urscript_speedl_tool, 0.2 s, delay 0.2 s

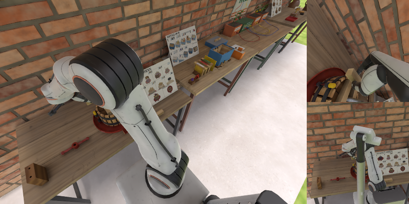R -385 609 529, 37 88 31, -63 -1 78, 11, tips 22 43 176, 22 88 178, 10 64 89, -14 60 80, -31 59 72. Base. Camera 862, 0 77 63, 100 0 0

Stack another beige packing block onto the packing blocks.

speedl(in_tool([-0.074, -0.023, 0.034, 0.03, -0.03, 0.06]), a=5)
rq_move(255)
set_thumb([0.000, 0.000, 0.000])
set_index([0.000, 0.000, 0.000])
set_middle([0.000, 0.000, 0.000])
set_ring([0.000, 0.000, 0.000])
set_little([0.000, 0.000, 0.000])
set_base([0.000, 0.000, 0.00])
